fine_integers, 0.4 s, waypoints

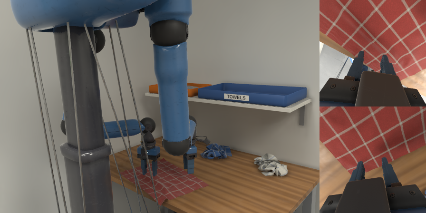R 392 -13 59, 1 3 -100, 52 85 4, 42. L 251 104 60, -1 1 -100, 39 -92 -1, 41. Camera -565 -805 623, 69 69 -20, 70 -71 -5
39196,-1344,5931,8508,30212,579,4197,25085,10392,6000,-30694,-6314,167,4099

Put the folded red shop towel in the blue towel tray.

40875,593,3669,5403,30913,101,4197,23249,7224,3661,-31370,414,58,4399
